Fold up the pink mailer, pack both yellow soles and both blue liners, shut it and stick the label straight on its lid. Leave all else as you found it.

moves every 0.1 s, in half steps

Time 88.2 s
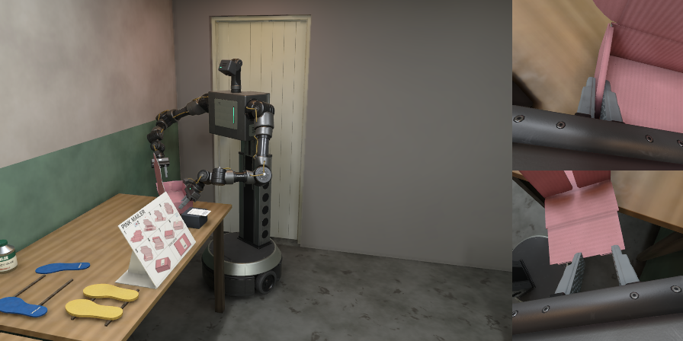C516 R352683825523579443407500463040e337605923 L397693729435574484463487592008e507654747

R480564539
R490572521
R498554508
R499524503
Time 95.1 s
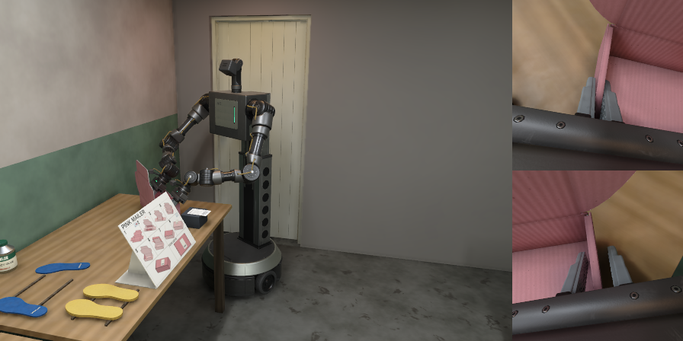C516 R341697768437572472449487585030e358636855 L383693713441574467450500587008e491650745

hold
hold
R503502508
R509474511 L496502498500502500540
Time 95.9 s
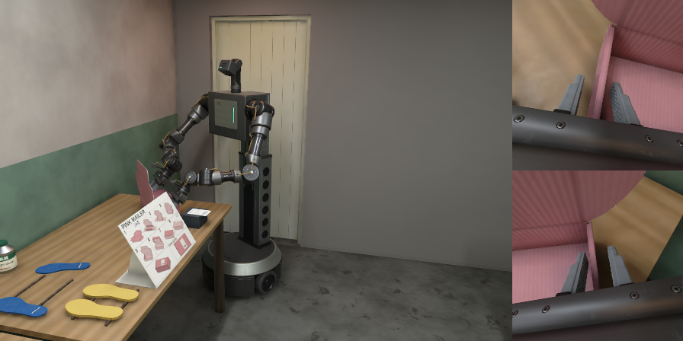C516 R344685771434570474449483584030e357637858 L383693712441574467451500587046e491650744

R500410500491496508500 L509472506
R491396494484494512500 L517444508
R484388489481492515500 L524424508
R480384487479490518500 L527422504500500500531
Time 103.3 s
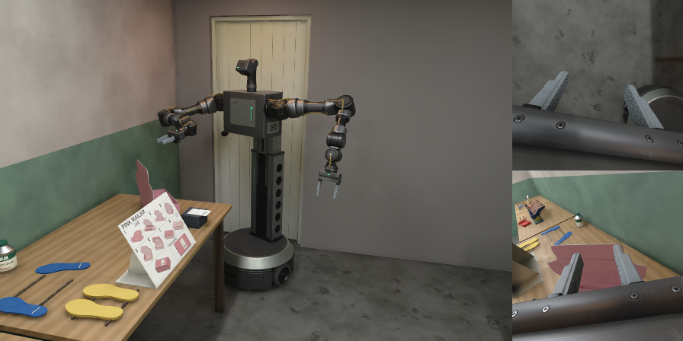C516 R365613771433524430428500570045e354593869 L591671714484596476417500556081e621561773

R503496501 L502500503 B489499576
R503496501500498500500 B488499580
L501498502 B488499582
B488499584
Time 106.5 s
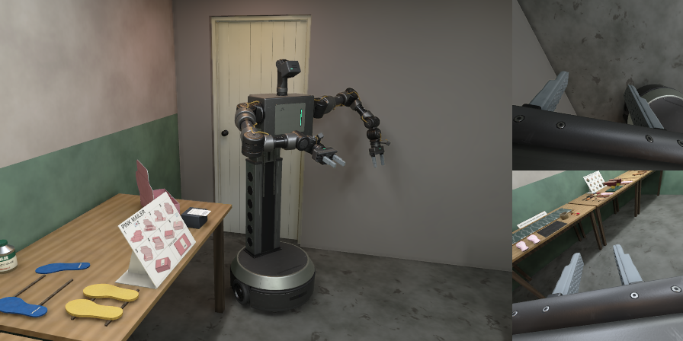C516 R599612658553524419416500445045e496593673 L706670865520596479427500432081e656561907

B567504566
B563504562
B559504559
B553503553
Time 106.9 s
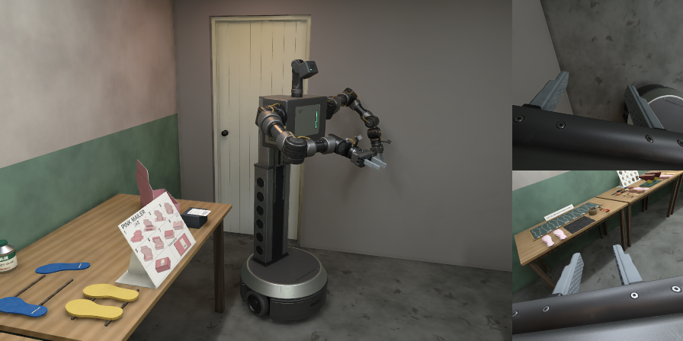C516 R639613653566524429426500432045e540593648 L710670874523596482439500421081e653561908

R497496502 B548503546
B540502538
R496498500 L500498500 B532502531
B524501523
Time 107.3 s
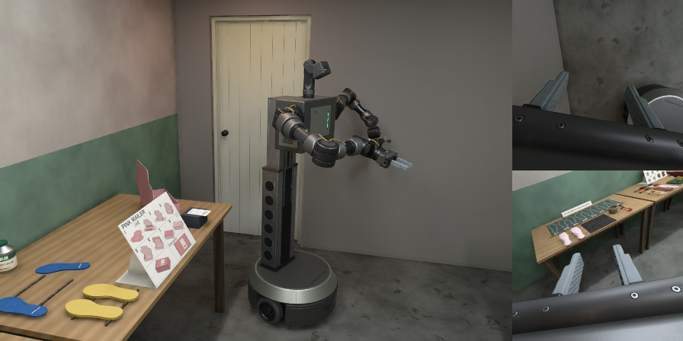C516 R670613654574524438436500423045e571593637 L713671883525596486450500413081e652561909

R494496502 B515501515
R494496499500502500500 L499498498 B507501506
R494498499 B502501501
B502501497
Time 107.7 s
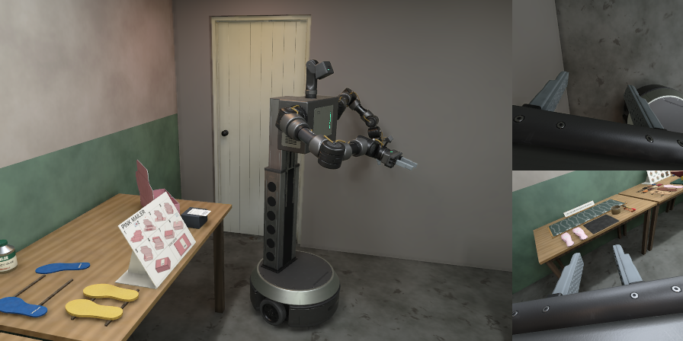C516 R674612653575524438436500423045e577594634 L714670882525596486451500413081e653561908

B504501493
B507501487
B509501481
L501500497 B511501476
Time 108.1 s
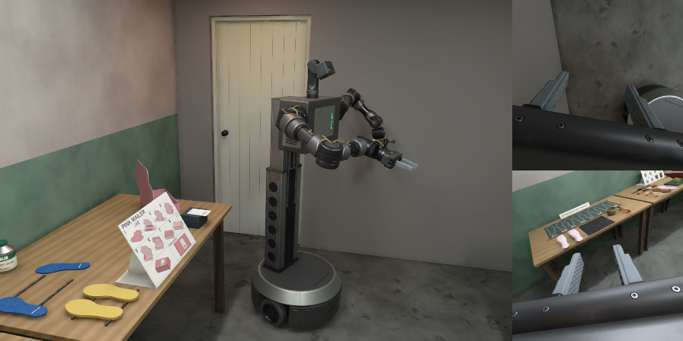C516 R671612647572524435433500425045e575594632 L720671875525596485448500415081e658561904

L501500497 B513501472
B515500468
R499500498 L501500497 B517500463
B519500458
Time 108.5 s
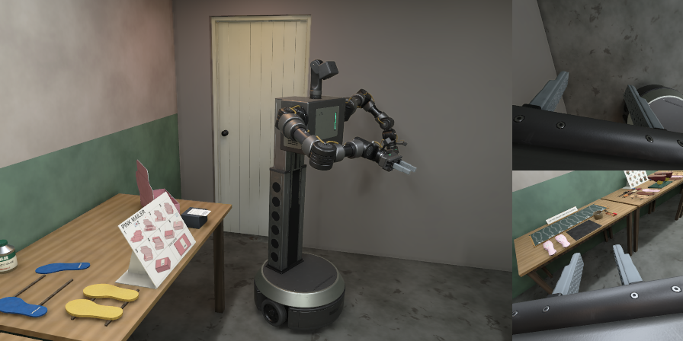C516 R664612634566524429427500432045e568594628 L733671856523596483440500420081e673561891

B521500455
B523500450
R497500499 B525499444
B526499439
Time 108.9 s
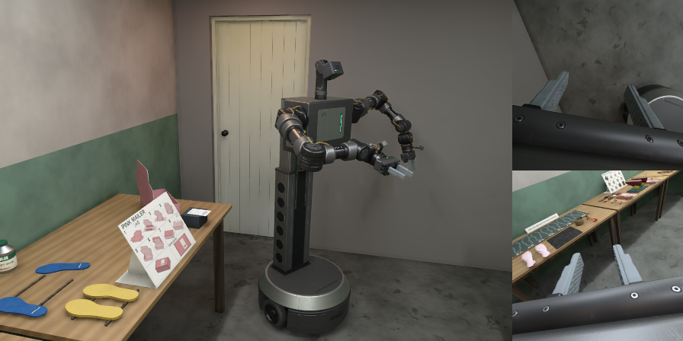C516 R651612616556524421419500442045e556594622 L749671827521596480430500428081e693561871

L501500497 B528499436
B530498434
R499500498 B531498429
L499498498 B533497426
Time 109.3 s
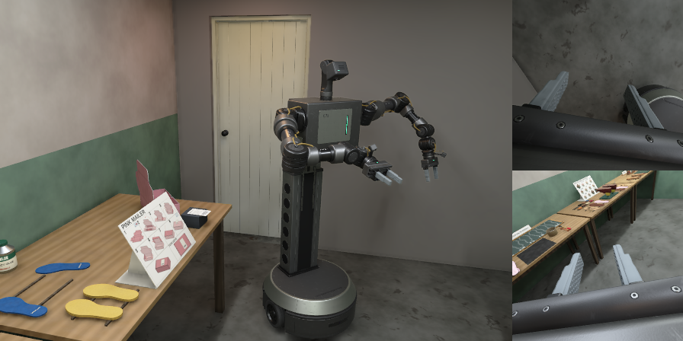C516 R631612595542524412410500457045e538594618 L764671785517596476419500442081e716561839

B535497425
B536497424
B537497422
B538496418
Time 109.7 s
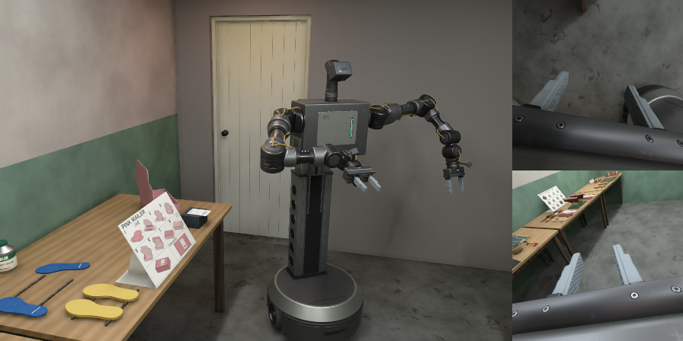C516 R601612574522524406403500477045e516594617 L772671732512596473408500460081e736561796

R497500499 L499498498 B539496417
B541496417
B542496417
B543495414
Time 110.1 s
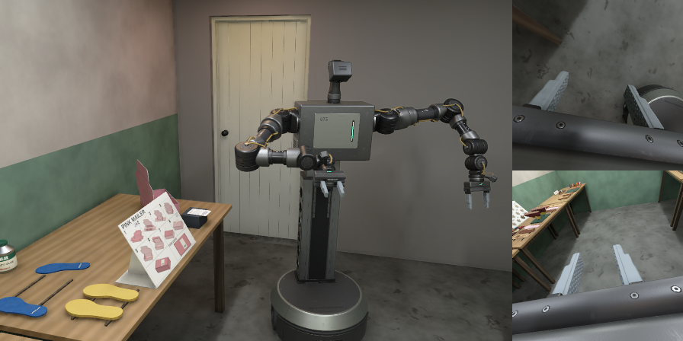C516 R563612559499524403400500501045e490594621 L766670671505596471401500483081e748561742

B543495414
B543495415
B543495416
B545495413
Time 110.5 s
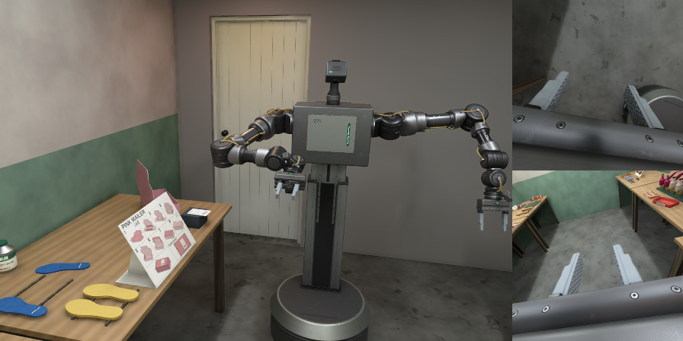C516 R524612554477524406403500524045e465594633 L748670617498596471400500506081e745561683

B545495414
B545495414
B545495412
L498498501 B545495412
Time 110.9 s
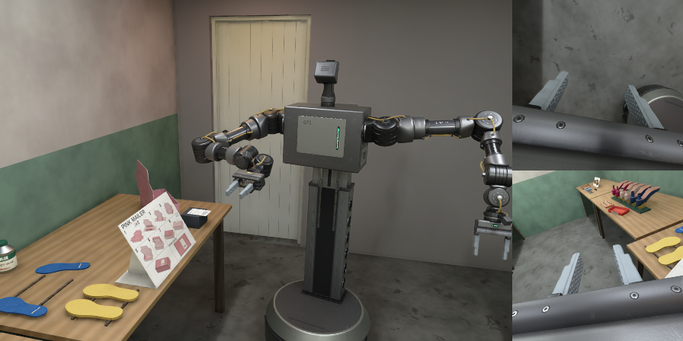C516 R475612560450524417414500551045e444594650 L707671554490596473406500535081e727561625

B546495412
B545495413
B545495412
B544495413
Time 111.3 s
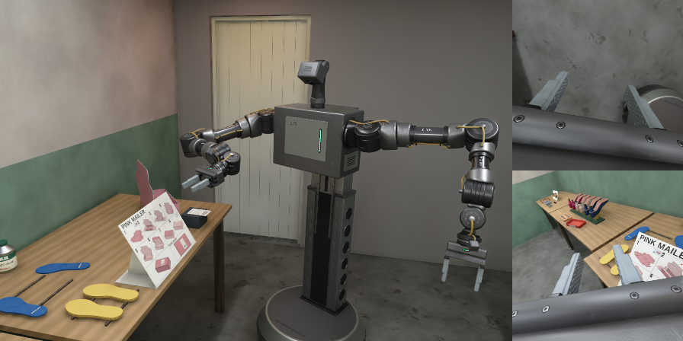C516 R438612575432524431429500570045e427594673 L662671514483596476417500556081e693561573

R498500504 B544495417
B543496419
B543496420
B542496420
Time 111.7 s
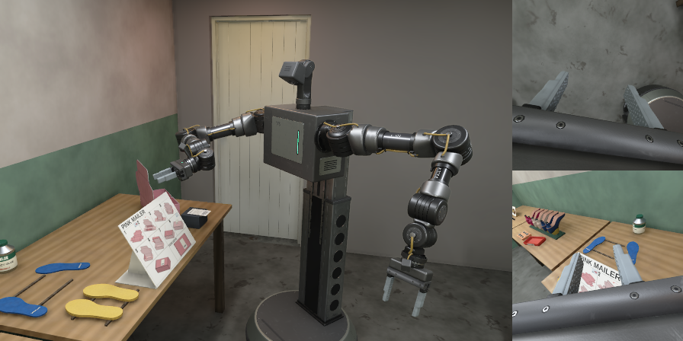C516 R399612605415524453452500588045e417594698 L596671482477596482437500578081e649561534

B541496421
B541496423
B539496427
B539497428
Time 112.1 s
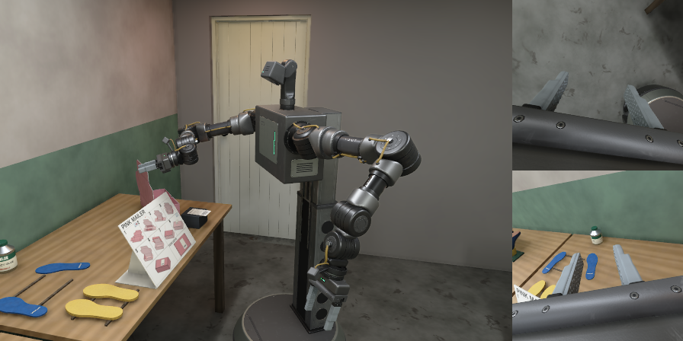C516 R376612634407524473472500596045e415594725 L542671472474596487455500590081e598561508

L501500502 B537497432
R502498499 B536497434
L503498501 B535497434
B533498440
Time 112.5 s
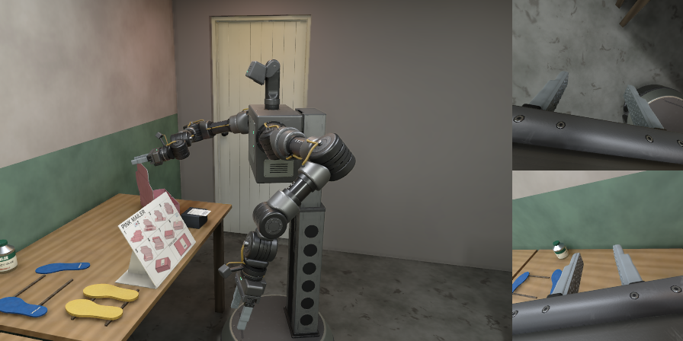C516 R360612667403525494493500600045e418594747 L488671473472596493476500597081e550561496

B532498442
B530498445
B529498446
B528498450
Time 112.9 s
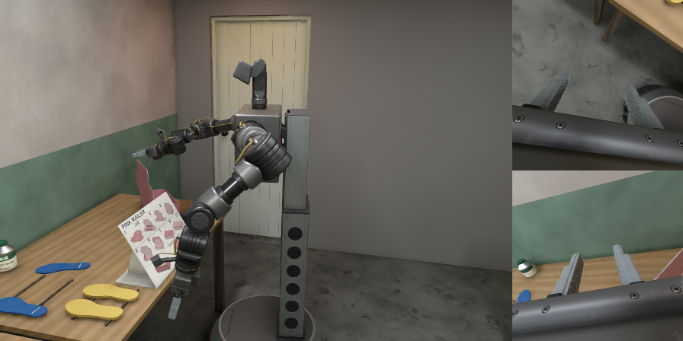C516 R353612702404524514514500599045e424594766 L437670485471596499497500600081e507561494

B527499454
L501500502 B524499459
B523499460
B520499462
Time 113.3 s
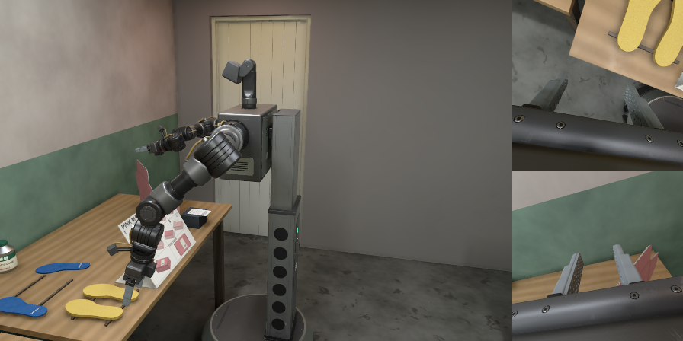C516 R351612725407524527528500596045e431594779 L404671499471596503510500599081e474561499

R502500499 L502498499 B519499466
B517499468
B515500473
L502500499 B513500475
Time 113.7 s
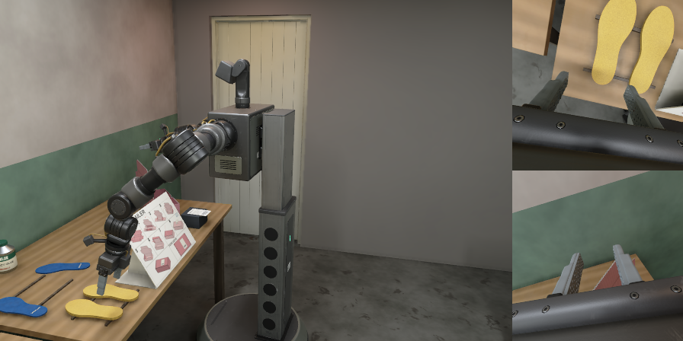C516 R351613741410525536537500593045e436594788 L383670511472596506520500598081e451561504

B511500478
R502498499 B509500480
B508500484
R499498498 L502498499 B506500488
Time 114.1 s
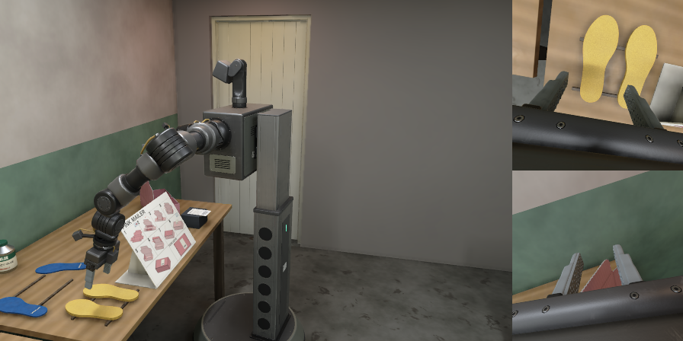C516 R352612749412524540541500591045e440594793 L374670517472596507524500597081e439561509

R499500498 L502500499 B503500492
hold
hold
hold
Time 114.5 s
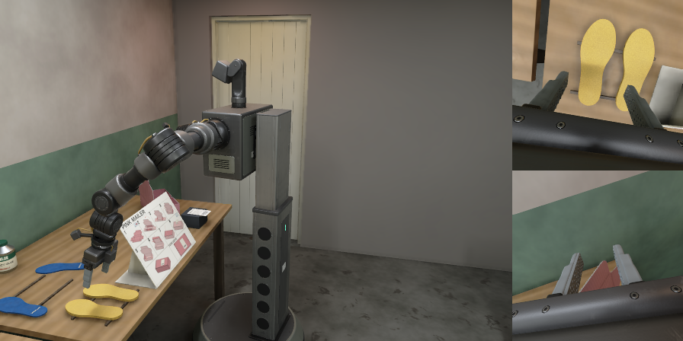C516 R352612750412524541542500591045e440594793 L372671519472596507525500597081e437561510

hold
hold
hold
hold
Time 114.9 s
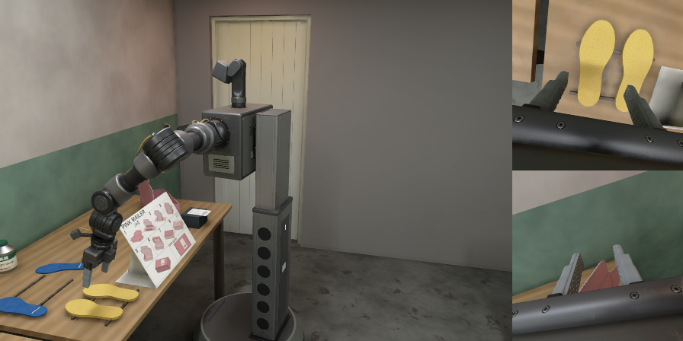C516 R352612751412524541542500591045e441594793 L371671519472596507526500597081e436561510

hold
R499528510501490490500 L502514496
R498556520500478478500 L503528493500498500500
R499574529502470473500e556518536 L505536492
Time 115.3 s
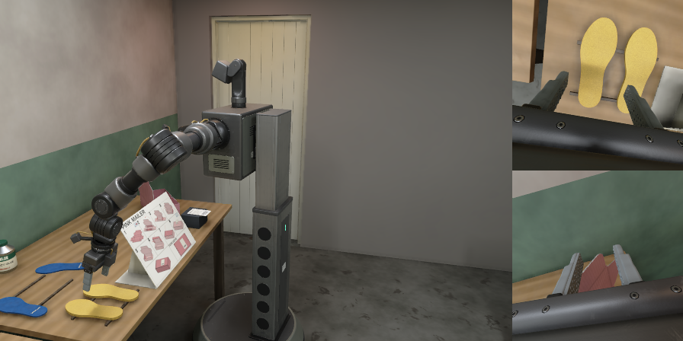C516 R352619753411532534534496594045e444596796 L371674518472596507525500597081e435562510

R501572528500470474500e549506533 L506534494500496500500
R501572528500470474500e543494530 L506536494
R502574525501470471500e536494527 L506536491
R501574528501470471500e530492521 L503524493499498503500
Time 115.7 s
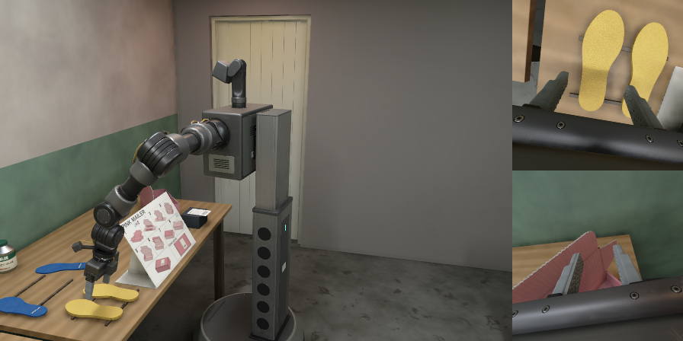C516 R352633758413547516514491599045e453596801 L372681517472596507524500597081e432565510

R502576529501470471500e525492517
R504574528501470471500e517492513
R506574527501470471500e510492508 L500498500500500500500
R504572526499470472500e502494503
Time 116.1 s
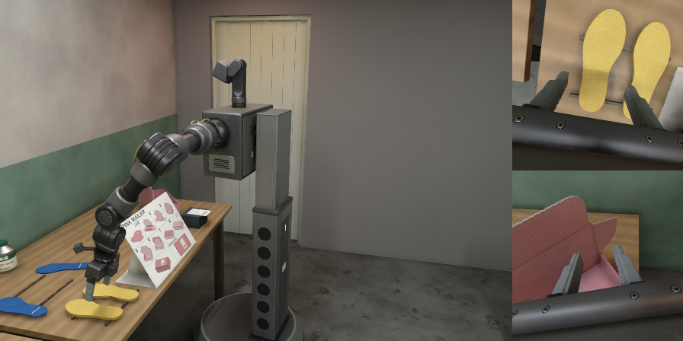C516 R353647763422563500492490599045e456595804 L372681517471595507523500597081e432565510

R503572527499470472500
R506570527501470471500
R506570527502470473500
R506572527502470473500
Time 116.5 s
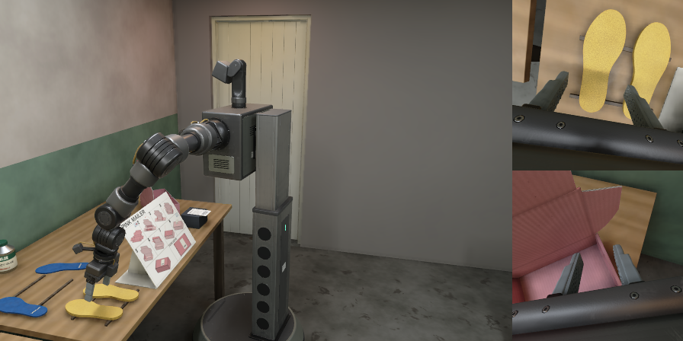C516 R354659768434574488474492596045e454594803 L372681517471595507523500597081e432565510

R506574527501470471500
R507572529501470471500
R507566526500474474500
R505544518501482483500
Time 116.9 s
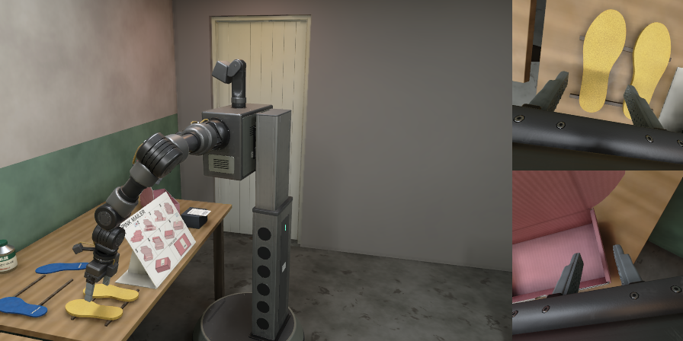C516 R355675774454586476453500588045e446595797 L372681517471595507523500597081e432565510

hold
hold
hold
hold
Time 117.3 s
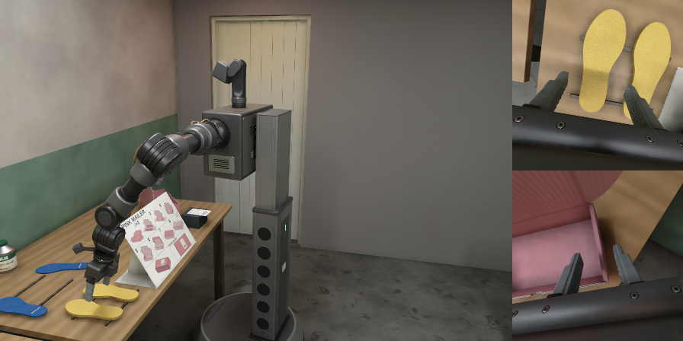C516 R355675774456587476451500587045e444595795 L372681517471595507523500597081e432565510

R490526495 L488534503
R479554490 L477568505
R477570486 L474586507
R477566491 L479578504
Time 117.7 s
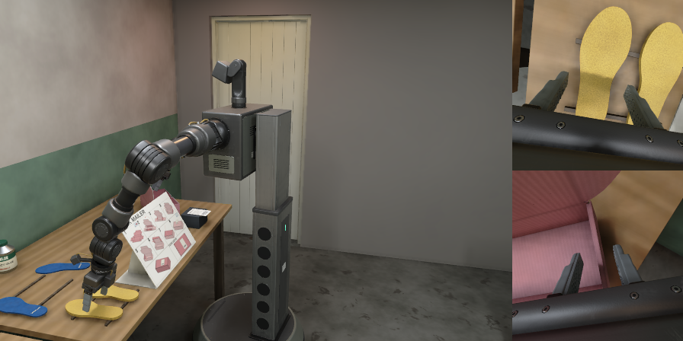C516 R351685773456587476451500587045e440599790 L368693518471595507523500597081e423571512

R486562492 L489564502
R490556495 L498550501
R493536497 L501530502
hold
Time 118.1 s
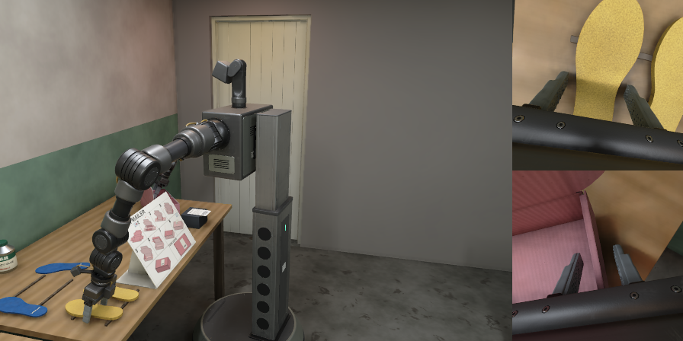C516 R349694772456587476451500587045e436606783 L368702518471595507523500597081e414577516

hold
R502498499500500500460 L502498499500500500460
R503498501500500500460 L502498499500500500460
R500500500500500500460 L500500500500500500460
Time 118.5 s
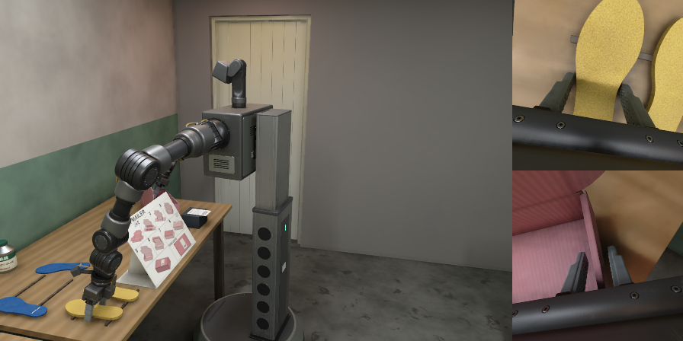C516 R350694771456587476451500587023e436606783 L368702518471595507523500597061e413578516

R498500501500500500470 L500500500500500500460
R500500500 L500500500500500500490
L500498500500500500490
R502500496500502500500e500494504 L500496500500500500490
